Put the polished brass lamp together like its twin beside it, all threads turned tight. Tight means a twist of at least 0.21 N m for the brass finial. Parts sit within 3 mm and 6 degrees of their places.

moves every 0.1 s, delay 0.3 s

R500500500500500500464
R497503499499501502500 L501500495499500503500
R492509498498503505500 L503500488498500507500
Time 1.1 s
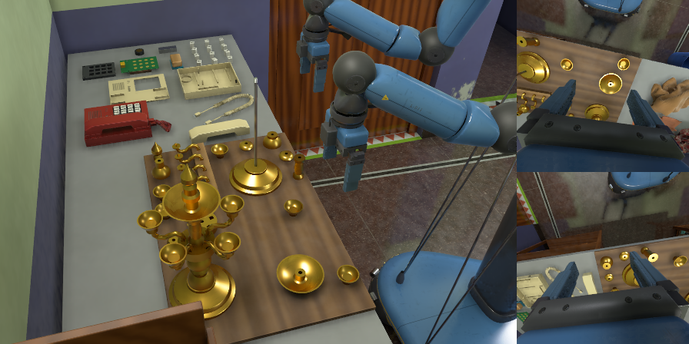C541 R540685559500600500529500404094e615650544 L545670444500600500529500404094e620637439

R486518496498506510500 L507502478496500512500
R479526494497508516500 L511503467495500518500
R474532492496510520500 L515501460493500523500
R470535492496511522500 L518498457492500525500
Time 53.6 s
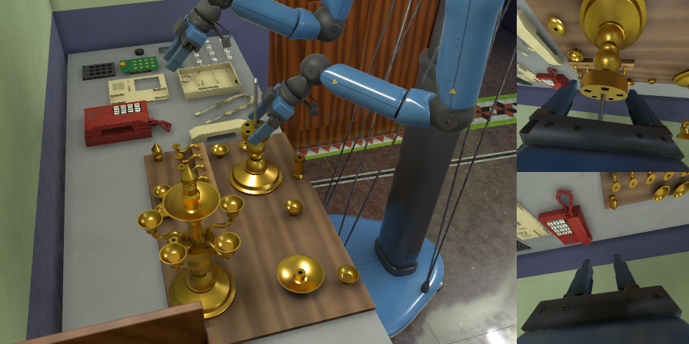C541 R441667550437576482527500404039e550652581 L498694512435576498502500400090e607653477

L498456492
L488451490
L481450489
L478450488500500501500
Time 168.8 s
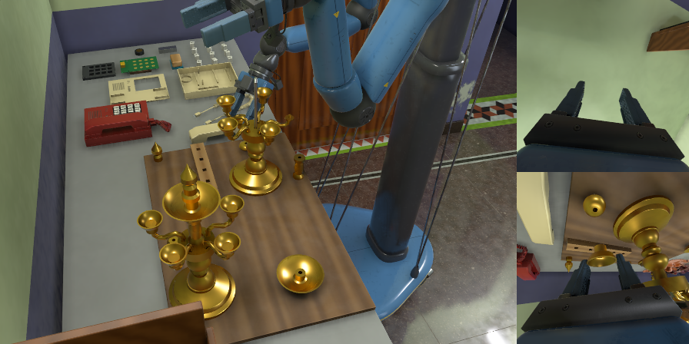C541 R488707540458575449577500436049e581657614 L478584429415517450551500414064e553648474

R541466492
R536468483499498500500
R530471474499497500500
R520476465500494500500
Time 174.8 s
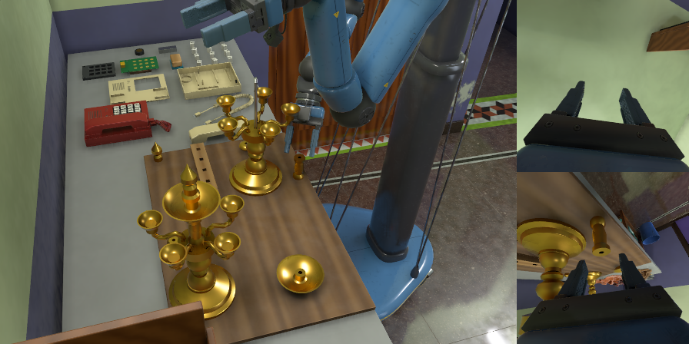C541 R530714511484576437597500475058e570658621 L478584429415517450551500414064e553648474

R500512500500500500460
R500509501500500500460
R500505500500500500460
hold
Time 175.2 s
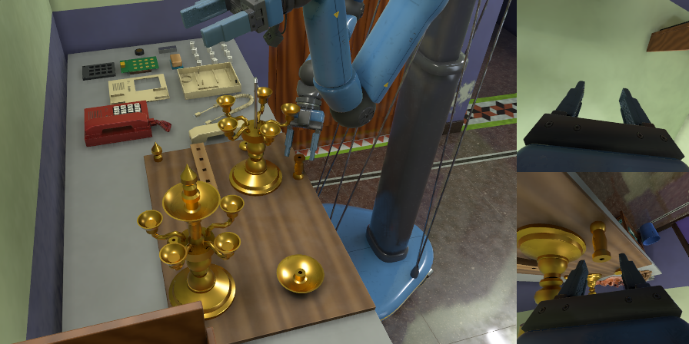C541 R530717511484576437597500475058e570658621 L478584429415517450551500414064e553648474

R500500500499500500460
R500499500500500500466
R500500500500500500500
hold
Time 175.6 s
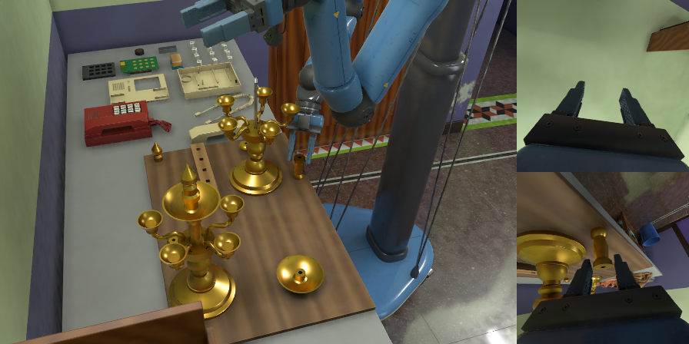C541 R530720511484576437597500475034e570658620 L478584429415517450551500414064e553648474

hold
hold
R500491501
R499480505
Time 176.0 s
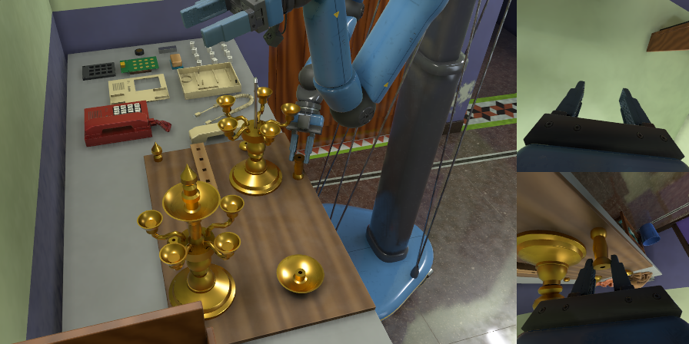C541 R530720511484575436597500476031e570658621 L478584429415517450551500414064e553648474

R495470514500502500500
R492465526500503500500
R488464535500504500500
R486466540500505501500
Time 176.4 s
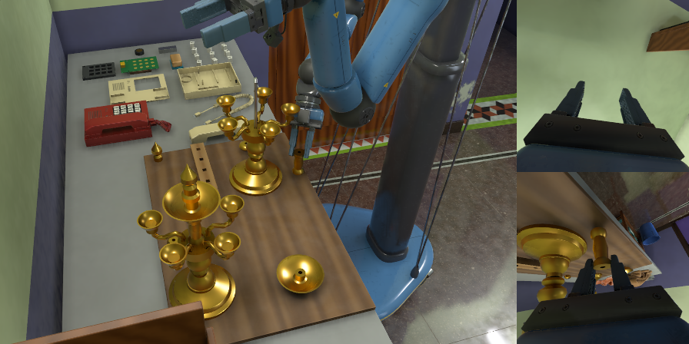C541 R530716512484575436597500476031e571658622 L478585429415517450551500414064e553648474

R484467540499505501500
R481467538499504500500
R477465533500504500500
R474463527
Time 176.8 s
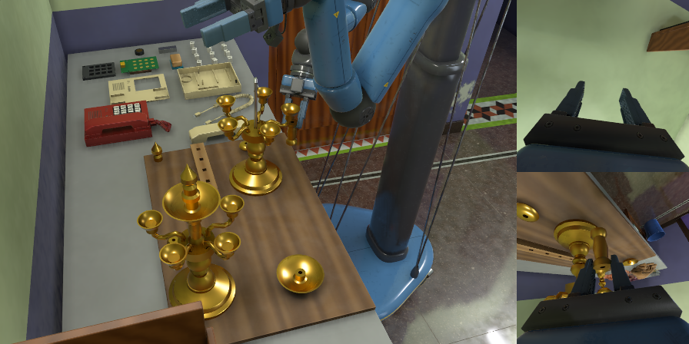C541 R524700529480576438595500469031e580654630 L478584430415517450551500414064e553648474

R469461520500502500500
R466459513
R465457505
R467456497500501501500
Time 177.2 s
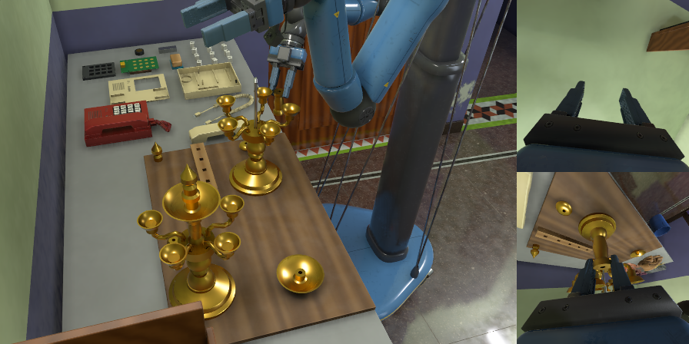C541 R514684542477575438594500465031e593652624 L478584429415517450551500414064e553648474

R472456487500502501500
R480455478500504500500
R489457470500505500500
R496460464500506500500
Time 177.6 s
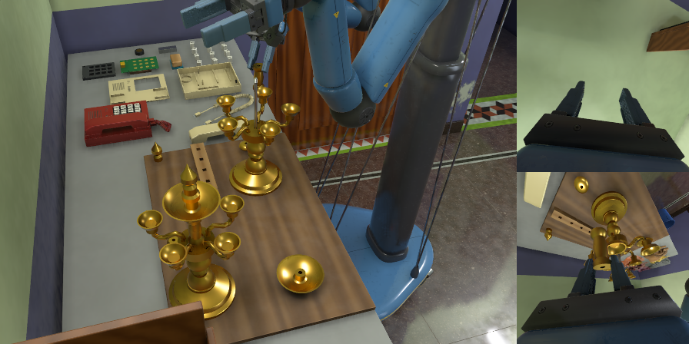C541 R500666543476575439593500463031e581658610 L478585429415517450551500414064e553648474

R502463460500507500500
R506466459499508501500
R508471460499508501500
R507477464499507500500
